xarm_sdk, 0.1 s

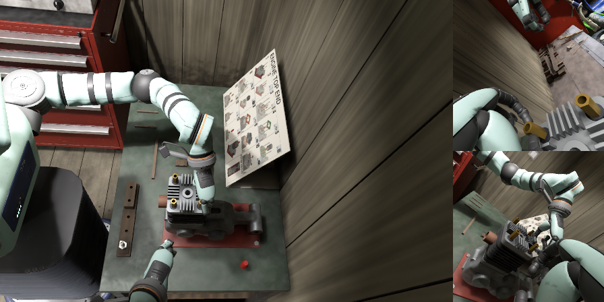R 475 -185 1082, 8 20 -98, 36 91 21, 14, tips 14 20 91, 14 58 92, 6 36 62. L 557 -31 1046, 2 -4 -100, -35 94 -5, 7, tips 14 -26 90, 17 -53 93, 5 -38 53. Base. Camera 512 -332 1797, 12 51 -85, 99 -2 13
right.set_servo_cartesian([474.8, -184.6, 1081.6, 167.8, -0.2, 158.2])
right.set_gripper_position(150)
right.move_thumb(14.0, 20.4, 90.8)
right.move_index(14.5, 58.2, 91.8)
right.move_middle(5.6, 36.3, 62.0)
left.set_servo_cartesian([556.5, -31.0, 1046.4, -177.3, 0.5, -159.5])
left.set_gripper_position(71)
left.move_thumb(14.4, -26.0, 89.6)
left.move_index(17.1, -52.9, 93.5)
left.move_middle(5.2, -37.6, 53.0)
base.move(0.0, 0.0, 0.0)

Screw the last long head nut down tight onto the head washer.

right.set_servo_cartesian([475.2, -184.8, 1081.3, 167.8, -0.2, 158.2])
right.set_gripper_position(148)
right.move_thumb(14.3, 19.9, 90.7)
right.move_index(14.5, 58.2, 91.7)
right.move_middle(5.6, 36.2, 62.0)
left.set_servo_cartesian([555.9, -31.6, 1044.7, -177.0, -0.1, -131.0])
left.set_gripper_position(144)
left.move_thumb(14.4, -22.0, 89.6)
left.move_index(16.1, -58.9, 91.5)
left.move_middle(5.2, -37.7, 58.0)
base.move(-0.1, 0.0, 0.0)
